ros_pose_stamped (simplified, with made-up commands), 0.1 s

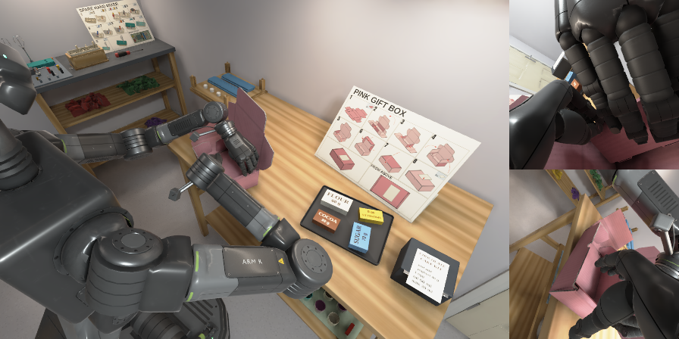R 381 -61 924, 38 -11 -92, 43 90 7, 96, tips 18 -12 123, 21 106 124, 4 104 126, -13 105 122, -28 100 105. L 473 -101 908, 11 -22 -97, 34 92 -17, 0, tips 14 -41 124, 21 -49 125, 4 -47 123, -12 -47 122, -28 -49 109. Base. Camera 12 -473 1530, 56 41 -72, 58 -81 0
right_pose: {position: {x: 0.3806, y: -0.0607, z: 0.9243}, orientation: {x: 0.224, y: 0.954, z: -0.012, w: 0.201}}
right_gripper: {position: 0.0960}
right_thumb: {thumb_x: 0.0182, thumb_y: -0.0119, thumb_z: 0.1232}
right_index: {index_x: 0.0207, index_y: 0.1062, index_z: 0.1240}
right_middle: {middle_x: 0.0036, middle_y: 0.1043, middle_z: 0.1256}
right_ring: {ring_x: -0.0125, ring_y: 0.1054, ring_z: 0.1222}
right_little: {little_x: -0.0275, little_y: 0.0995, little_z: 0.1049}
left_pose: {position: {x: 0.4728, y: -0.1012, z: 0.9084}, orientation: {x: 0.169, y: 0.978, z: -0.099, w: 0.076}}
left_gripper: {position: 0.0000}
left_thumb: {thumb_x: 0.0137, thumb_y: -0.0406, thumb_z: 0.1244}
left_index: {index_x: 0.0210, index_y: -0.0486, index_z: 0.1251}
left_middle: {middle_x: 0.0042, middle_y: -0.0465, middle_z: 0.1230}
left_ring: {ring_x: -0.0124, ring_y: -0.0467, ring_z: 0.1216}
left_little: {little_x: -0.0278, little_y: -0.0486, little_z: 0.1087}
base: {forward: 0.0000, left: 0.0000, turn_left: 0.000}

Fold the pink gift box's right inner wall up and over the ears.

right_pose: {position: {x: 0.3818, y: -0.0608, z: 0.9223}, orientation: {x: 0.228, y: 0.953, z: -0.013, w: 0.199}}
right_thumb: {thumb_x: 0.0151, thumb_y: -0.0079, thumb_z: 0.1235}
right_index: {index_x: 0.0210, index_y: 0.1037, index_z: 0.1247}
right_middle: {middle_x: 0.0036, middle_y: 0.1031, middle_z: 0.1252}
right_ring: {ring_x: -0.0122, ring_y: 0.1042, ring_z: 0.1216}
right_little: {little_x: -0.0276, little_y: 0.1010, little_z: 0.1044}
left_pose: {position: {x: 0.4723, y: -0.0984, z: 0.8891}, orientation: {x: 0.169, y: 0.979, z: -0.091, w: 0.069}}
left_thumb: {thumb_x: 0.0159, thumb_y: -0.0484, thumb_z: 0.1221}
left_index: {index_x: 0.0211, index_y: -0.0441, index_z: 0.1228}
left_middle: {middle_x: 0.0041, middle_y: -0.0476, middle_z: 0.1243}
left_ring: {ring_x: -0.0124, ring_y: -0.0466, ring_z: 0.1217}
left_little: {little_x: -0.0280, little_y: -0.0487, little_z: 0.1088}
